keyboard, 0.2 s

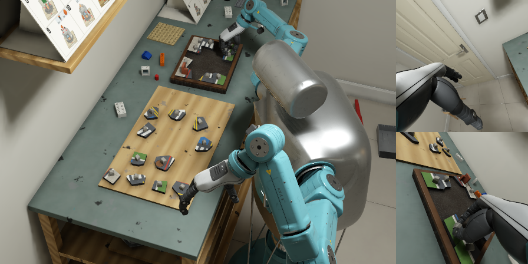R 155 1455 1867, 2 100 1, -98 2 -21, 5, tips 15 32 124, 16 59 125, 6 44 72. L 47 1034 779, 0 100 0, 98 0 19, 96, tips 15 12 123, 21 -106 124, 4 -106 125. Base. Camera 1509, 1 72 70, 100 -2 0

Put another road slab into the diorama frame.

R> d1 f2 x2
